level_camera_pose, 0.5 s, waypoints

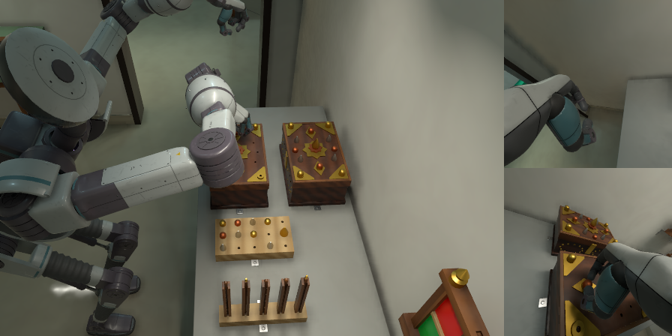R -36 987 1054, 1 100 1, 90 -1 -44, 6, tips 24 39 133, 27 74 135, 9 56 79. L -54 754 1362, 0 100 0, -72 0 -69, 10, tips 24 -37 133, 26 -79 135, 9 -54 93. Base. Camera 1130, 2 74 67, 100 -2 0
R491747513501600501590499456006t500500500i500500500m500500500 L486688591500600500428500431010t500500500i500500500m500500500 B500500500

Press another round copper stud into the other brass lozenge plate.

R491746513500600500589500455000t505527487i506475485 L487689591499600500428499431010t500501500
